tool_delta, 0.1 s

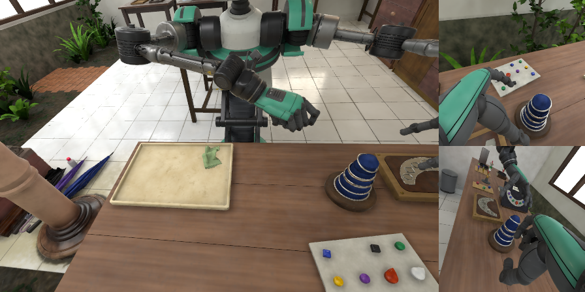R 168 349 409, 38 92 1, 80 -33 -51, 25, tips 17 19 106, 16 75 108, 7 43 74, -10 40 66, -22 39 60. L 392 342 298, -60 79 12, 19 -1 98, 96, tips 12 13 122, 21 -92 126, 4 -131 118, -15 -133 108, -36 -120 90. Base. Camera 515, -6 70 71, 100 9 0

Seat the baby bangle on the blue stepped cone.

R500500500t500500500i500500500m500500500r500500500l500500500 L506494505504501493499t500501500i500500500r500500500l500500500 B500500500
